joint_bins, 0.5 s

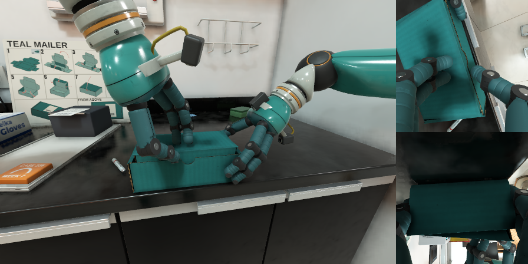R joints 62 52 -48 89 111 -65 -152, 486 -76 28, -9 73 -67, -99 -12 0, 111, tips 0 -66 147, 12 60 149, -12 64 148. L joints 84 50 -63 119 76 -74 68, 425 14 79, 20 -34 -92, -91 27 -30, 24, tips 0 20 144, 12 -19 146, -12 -22 146. Torso joints 471. Base. Head -3 20. Camera 201 -5 182, 94 -5 -34, -6 -100 0

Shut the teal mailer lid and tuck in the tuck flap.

128 128 128 128 128 128 128 196 128 128 128 128 128 128 128 128 128 133 115 129 92 172 111 107 41 128 129 130 128 128 129 128 127 129 128 128 128 128 128 128
